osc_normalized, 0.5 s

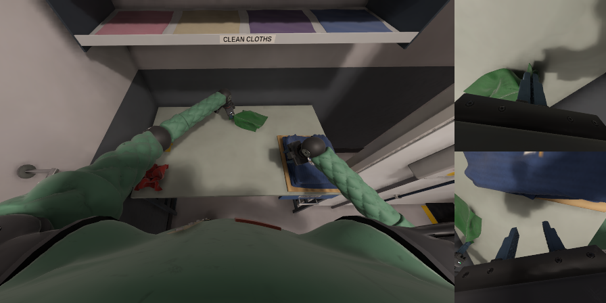R 538 -330 947, 32 11 -94, -89 -31 -34, 46. L 940 -29 844, 13 -21 -97, 94 34 5, 3. Base. Head 0 58. Camera 132 -2 1664, 52 0 -85, 0 -100 0

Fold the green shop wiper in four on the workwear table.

[0.001, 0.000, 0.000, 0.000, 0.000, 0.000, 0.17, 0.001, -0.002, 0.001, 0.000, 0.000, 0.000, 1.00, 0.000, -0.002, -0.001, 0.000, 0.000]
